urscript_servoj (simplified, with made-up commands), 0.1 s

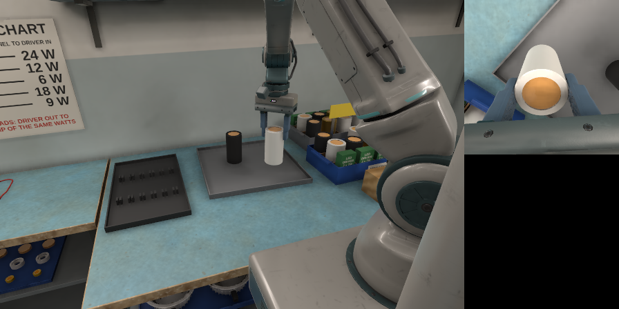R joints -36 34 -46 109 31 51 18, 535 6 164, -1 0 -100, 69 73 -1, 55. Torso joints 509. Base. Camera -161 333 486, 86 -24 -45, -28 -96 -3
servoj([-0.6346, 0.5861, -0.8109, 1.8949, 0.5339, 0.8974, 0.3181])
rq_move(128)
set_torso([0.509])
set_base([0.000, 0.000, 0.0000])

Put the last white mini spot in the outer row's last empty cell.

servoj([-0.5699, 0.5608, -0.8396, 1.8350, 0.4933, 0.9747, 0.2775])
rq_move(151)
set_base([0.000, 0.000, 0.0001])
